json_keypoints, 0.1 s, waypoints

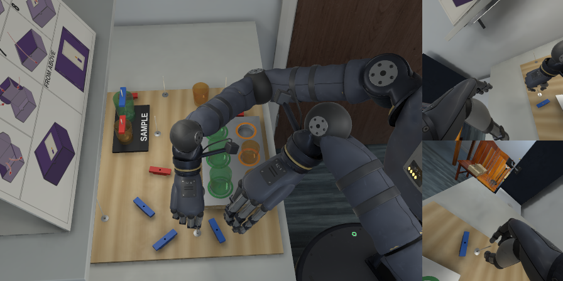R 572 -222 95, 0 0 -100, 43 90 0, 10, tips 15 29 125, 15 65 125, 6 44 74, -10 40 66, -22 39 59. L 505 -83 344, 0 0 -100, -100 0 0, 96, tips 15 12 123, 21 -106 124, 4 -106 125, -13 -107 122, -28 -104 102. Camera 771 259 1140, -26 -52 -81, -89 45 0
{"right": {"points": [571.9, -221.9, 214.7, 565.6, -235.7, 94.7, 578.4, -208.4, 94.7], "thumb": [15.4, 29.1, 124.7], "index": [15.4, 64.7, 125.5], "middle": [6.3, 43.8, 74.3], "ring": [-9.7, 40.4, 65.8], "little": [-21.7, 39.0, 59.4]}, "left": {"points": [504.7, -83.1, 464.3, 446.6, -83.2, 344.3, 562.6, -83.1, 344.3], "thumb": [15.0, 12.0, 123.1], "index": [21.1, -105.7, 124.2], "middle": [4.0, -106.2, 125.3], "ring": [-12.6, -106.9, 121.5], "little": [-28.2, -104.4, 102.2]}}

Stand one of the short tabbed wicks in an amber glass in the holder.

{"right": {"points": [572.0, -221.8, 208.8, 566.3, -234.7, 88.9, 578.2, -209.5, 88.8], "thumb": [15.3, 30.1, 124.6], "index": [15.4, 62.6, 125.4], "middle": [6.3, 43.5, 74.0], "ring": [-9.7, 40.5, 65.6], "little": [-21.5, 39.0, 59.5]}, "left": {"points": [504.5, -83.3, 464.4, 446.4, -83.3, 344.4, 562.4, -83.2, 344.4]}}
